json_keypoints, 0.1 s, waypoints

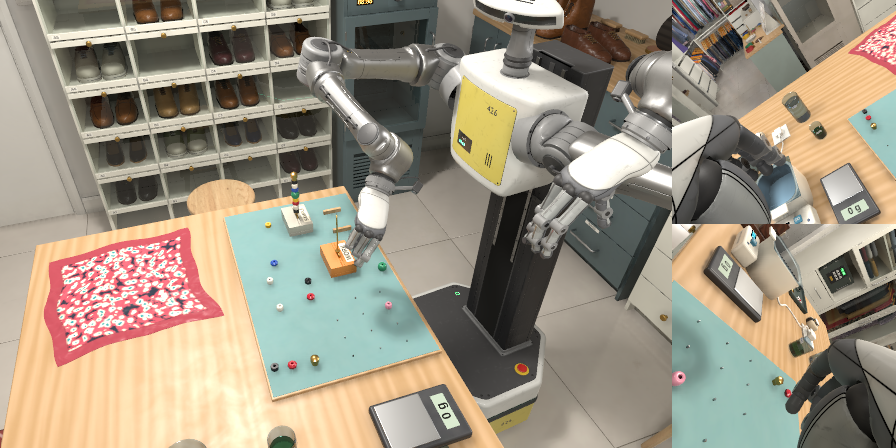R 557 187 123, 41 -8 -91, 45 88 13, 35, tips 13 12 129, 16 81 124, 7 47 80, -11 43 72. L 398 546 416, 0 0 -100, -100 0 0, 104, tips 9 10 133, 25 -112 135, 6 -113 135, -11 -113 131. Base. Camera 933 949 888, -31 -72 -62, -92 40 -1
{"right": {"points": [507.2, 196.3, 231.6, 544.2, 162.2, 119.2, 569.0, 210.9, 126.1], "thumb": [12.8, 12.5, 129.1], "index": [16.5, 80.7, 123.9], "middle": [7.0, 46.8, 80.0], "ring": [-10.6, 43.1, 71.5]}, "left": {"points": [398.6, 546.2, 535.6, 336.5, 546.1, 415.7, 460.2, 546.1, 415.4], "thumb": [8.8, 9.9, 133.1], "index": [24.9, -112.5, 134.8], "middle": [6.5, -112.6, 135.3], "ring": [-11.4, -113.3, 131.3]}, "base": [0.0, 0.0, 0.000]}

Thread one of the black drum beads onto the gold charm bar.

{"right": {"points": [541.0, 204.2, 234.0, 564.7, 183.3, 116.3, 587.7, 219.1, 122.4], "thumb": [14.8, 22.5, 122.0], "index": [17.5, 73.9, 123.2], "middle": [7.1, 46.8, 79.4], "ring": [-10.5, 43.1, 71.6]}, "left": {"points": [398.9, 545.4, 536.1, 336.9, 545.3, 416.2, 460.6, 545.3, 416.0]}, "base": [0.1, 0.6, 0.000]}
